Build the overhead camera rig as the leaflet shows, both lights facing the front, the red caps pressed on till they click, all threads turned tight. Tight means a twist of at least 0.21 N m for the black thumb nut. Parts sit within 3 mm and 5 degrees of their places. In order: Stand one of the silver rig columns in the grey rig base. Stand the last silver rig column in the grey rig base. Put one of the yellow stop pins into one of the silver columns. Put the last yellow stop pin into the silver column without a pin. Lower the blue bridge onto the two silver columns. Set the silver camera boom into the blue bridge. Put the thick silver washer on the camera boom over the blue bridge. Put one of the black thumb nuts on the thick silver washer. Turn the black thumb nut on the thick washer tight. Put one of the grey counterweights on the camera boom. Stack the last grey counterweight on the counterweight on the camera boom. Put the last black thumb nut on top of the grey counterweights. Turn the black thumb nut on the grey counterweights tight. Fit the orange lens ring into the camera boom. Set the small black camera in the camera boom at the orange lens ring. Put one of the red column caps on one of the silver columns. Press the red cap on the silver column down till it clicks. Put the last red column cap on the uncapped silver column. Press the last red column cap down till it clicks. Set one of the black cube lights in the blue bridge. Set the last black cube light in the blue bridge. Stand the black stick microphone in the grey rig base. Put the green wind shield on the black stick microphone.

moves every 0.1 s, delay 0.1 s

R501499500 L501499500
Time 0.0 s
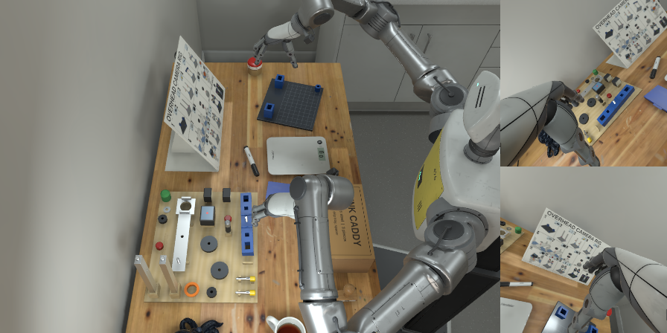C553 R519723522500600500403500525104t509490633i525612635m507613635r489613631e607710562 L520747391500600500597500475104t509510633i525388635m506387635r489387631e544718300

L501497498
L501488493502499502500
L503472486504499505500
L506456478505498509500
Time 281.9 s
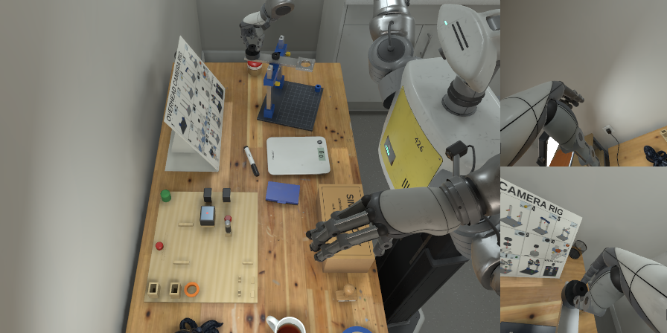C553 R500742567504600499416504554012t515530634i517569635m507547578r489544569e591642555 L537640324452587489586549516104t509510633i525388635m506387635r489387631e618640259

R502499498500524500500t503530489i506471488m500500497r500500497
R501499499502539499500t503530489m500500497r500500497
R499499499503546499500t503529489m500500497r500500497
R499499499503549499500t503529489m500500497r500501497
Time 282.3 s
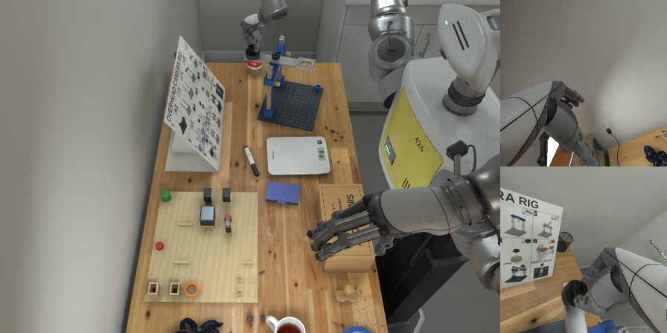C553 R500742567504600498443504582011t515530634i516568635m507547574r489544565e587642555 L537640324452587488586549516104t509510633i525388635m506387635r489387631e618640259

R499499499503550499500t503530489m500500497r500501497
R499499500503550499500t503530489m500500497r500501497
R499499500503550498500t503530489m500500497
R499499500503550498500t503530489m500501497r500501498
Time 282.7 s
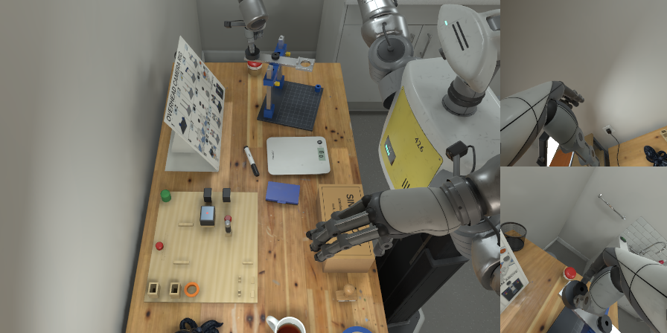C553 R500742567503600498513501599011t515530634i516568635m507547570r489545562e571646555 L537640324452587489586549516104t509510633i525388635m506387635r489387631e618640259

R499499501503550499500t503530489
R499498501502550499500t503530488m500501499r500501499e464512491
R499498502502550499500t503530489
R499498502503550499500t503530489
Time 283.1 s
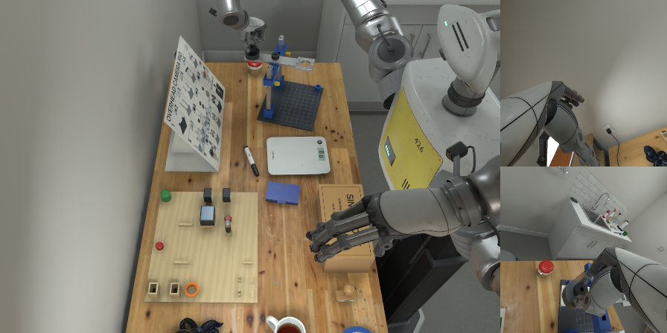C553 R500742567504600498576498565012t515530634i516568635m507548568r489546560e556652553 L537640323452587489586549516104t509510633i525388635m506387635r489387631e618640260

R499499502502550499500t503530489
R499498503502546499500t503530489
R499498503501528500500t503529489
Rt502529489i506470487
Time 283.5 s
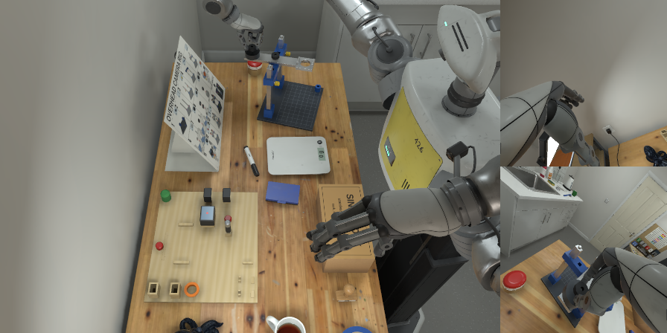C553 R500742567505600499600495504011t515531634i516569635m507548568r489546560e547659550 L537640323452587489586549516104t509510633i525388635m506387635r489387631e618639260

Rt502528489i506469487
Rt502528489
R501500500500500500500t502528489
Rt502528489
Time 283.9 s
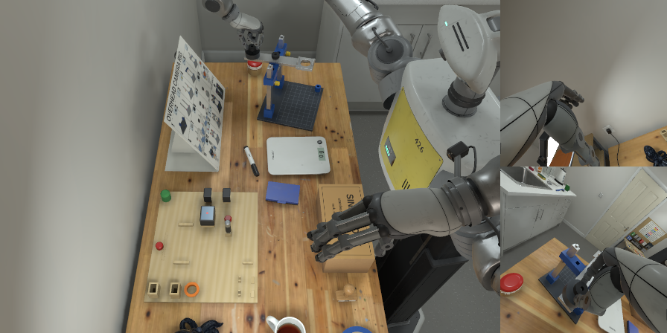C553 R500742567505600498600495501011t515532634i516569635m507548568r489546560e546659550 L537640323452587489586549516104t509510633i525388635m506387635r489387631e619639260

Rt502528489
Rt502528489
R501499500t502528489
Rt502528490
Rt502528489
Rt502528489
Rt501525492i505472489
Rt500512497i502487496
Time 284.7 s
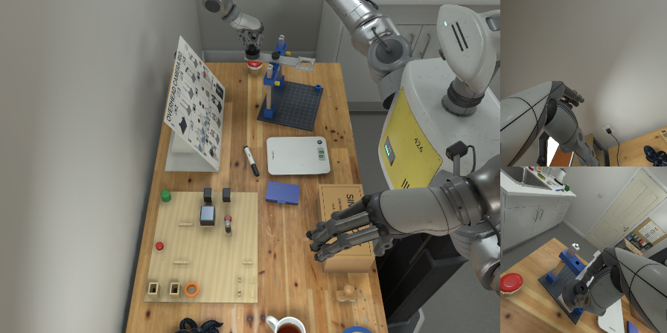C553 R500742567505600498600495501011t515531634i516569635m507548568r489546560e546659550 L537640324452587489586549516104t509510633i525388635m506387635r489387631e619639260

Rt500499500i500500501
Ri500501500
hold
Rt500499500i500500499
Rt500498500i500501500
Rt499495500i500504500m500500502r500499502
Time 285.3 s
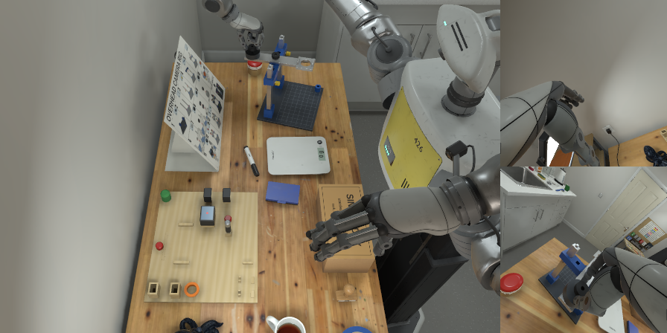C553 R500742567505600498600495501015t515529634i516572636m507548568r489546560e546659550 L537640324452587489586549516104t509510633i525388635m506387635r489387631e619639260

Rt499496500i500504499m500499506r500498505
Rm499499506r500499506
Ri500501500m499500507r500499506
R501498499500486501500m499500506r500499506
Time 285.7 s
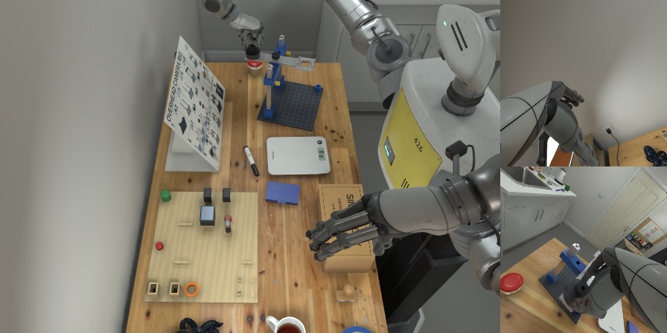C553 R500742567505600498600495501020t514525634i516576635m507547574r489545565e546659550 L537640324452587489586549516104t509510633i525388635m506387635r489387631e619639260

R500498500499466501500m500500505
R500497500499454501500r500499503
R501497499498451501500m500500502
R501498499498451501500i500499500r500500501
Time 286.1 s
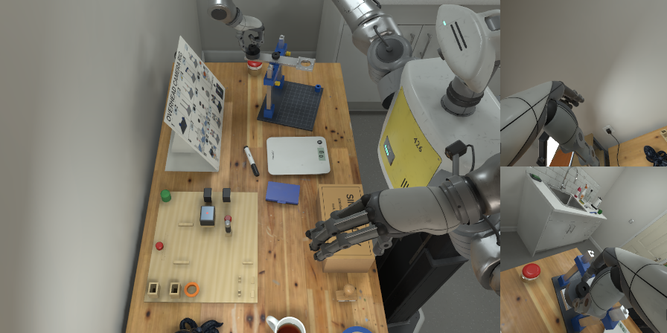C553 R499742567504600499587497549021t514525634i516577636m507547579r489543571e550656551 L537640324452587488586549516104t509510633i525388635m506387635r489387631e619639260

R502499499499451501500
R502499499499450501500
R501498498498450501500
R502498498498451501500
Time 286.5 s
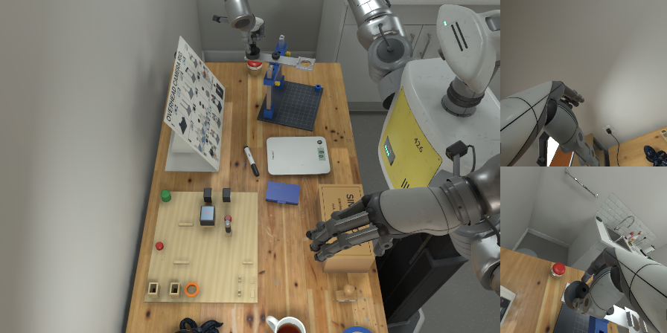C553 R499742567504600499531500595021t514525634i516577636m507547580r489543571e562650554 L537640324452587489586549516104t509510633i525388635m506387635r489387631e619639260

R503499499498451501500
R503499499498451501500
R503498499497451501500e540489500
R502498500497452502500
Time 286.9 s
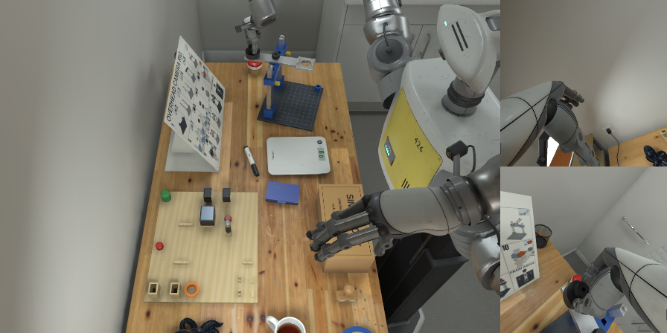C553 R500742567505600500460502592021t514525634i516577636m507547580r489543571e578644555 L537640324452587489586549516104t509510633i525388635m506387635r489387631e619639260

R502499500497455502500
R503498501498465502500e521497499
R501498502498483502500
R500498501499495502500
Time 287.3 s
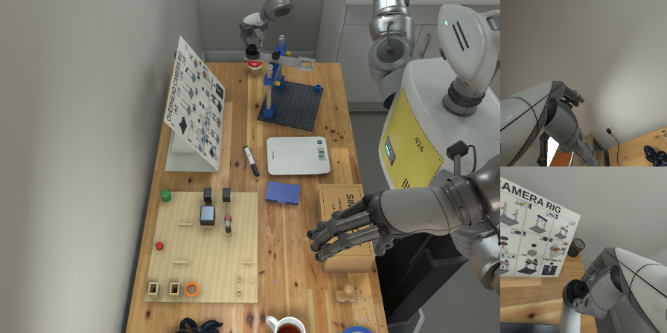C553 R500742567505600500417504555021t514525634i516577636m507547580r489543571e590641555 L537640324452587489586549516104t509510633i525388635m506387635r489387631e618640260

R501499500499500501500
hold
hold
Rt500502501i500496500
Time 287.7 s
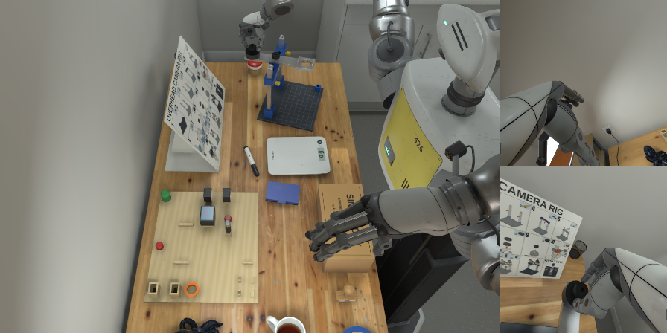C553 R500742567504600499416504554021t514525634i516577636m507547580r489543571e591642555 L537640324452587489586549516104t509510633i525388635m506387635r489387631e618640260

Rt501504501i500494500
Ri500494500
Rt501506500i500494500
Rt500501500i500494500
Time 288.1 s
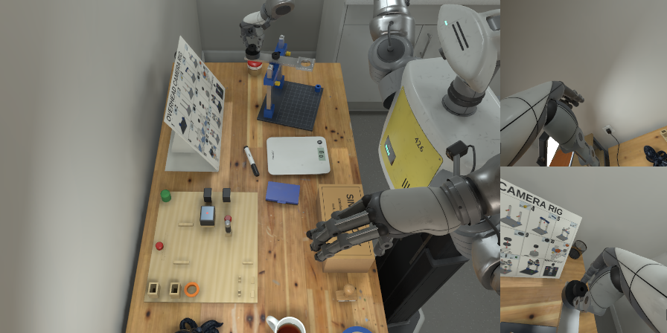C553 R500742567504600499416504554015t515528635i516572636m507547580r489543571e591641555 L537640324452587489586549516104t509510633i525388635m506387635r489387631e618640260

Rt501511497i501490497m500500499r500500499
Rt502521494i503480493m500500497r500500497
Rt503530490i505473489m500500496
R501499499500508500500t503529490r500500497
R501499498501524499500t502523493i503480493m500500497r500500497
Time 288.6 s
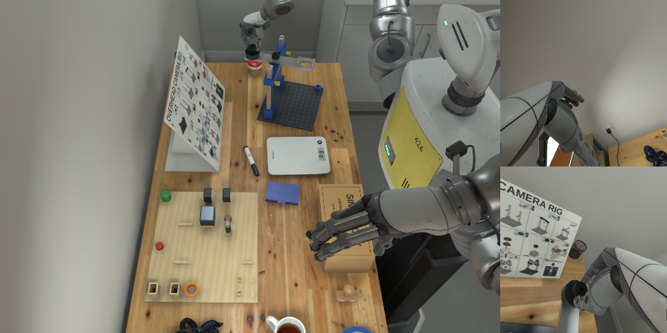C553 R500742567504600499416504554012t515529634i517569635m507547577r489543569e591642555 L537640324452587489586549516104t509510633i525388635m506387635r489387631e618640260

R501499498502538499500t502523493i502479493m500500497r500500497
R500499499503546500500t502525492i503476491m500500497r500500497
R500499500503549499500t503529490i505473489m500500497r500501497
R500499501503550499500t503532488i505470487m500500497r500501497
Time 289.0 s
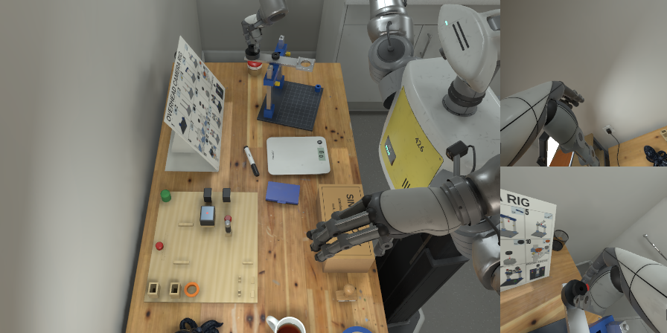C553 R500742567504600498451503587012t515530634i517569635m507547574r489544565e584643555 L537640324452587489586549516104t509510633i525388635m506387635r489387631e618640260

R500499501503550499500t504532488m500500497r500501497
R499499500503550499500t504533488m500500497r500501497
R499499501503550498500t504533488m500501497
R500499501502550498500t505533488i501472488r500501499
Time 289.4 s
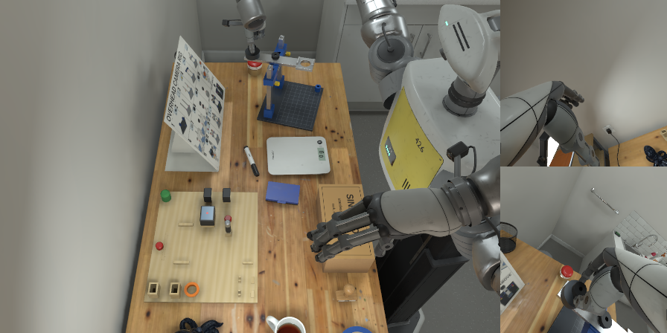C553 R501742567503600499521501598012t515529635i521568635m507547570r489545562e567648555 L537640323452587489586549516104t509510633i525388635m506387635r489387631e618640260

R500499501502551499500t505533488m500501499r500501499e465513492
R501499502503551499500t506534487
R501498502503550499500
R501499502502550499500
